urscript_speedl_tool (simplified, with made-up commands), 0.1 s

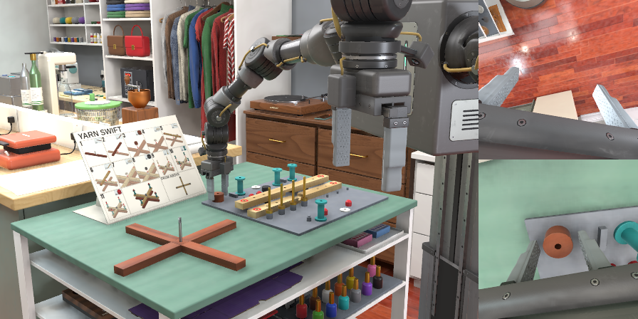R -78 567 1823, 0 100 0, 63 0 78, 57. L 150 179 674, 0 100 0, 30 0 -95, 110. Base. Camera 600, 0 24 97, 100 1 0

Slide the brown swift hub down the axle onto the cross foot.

right: speedl(in_tool([-0.002, 0.000, 0.007, 0.00, 0.00, 0.00]), a=5)
right: rq_move(122)
left: speedl(in_tool([0.000, 0.000, 0.000, 0.00, 0.00, 0.00]), a=5)
left: rq_move(0)
set_base([0.000, 0.000, 0.00])
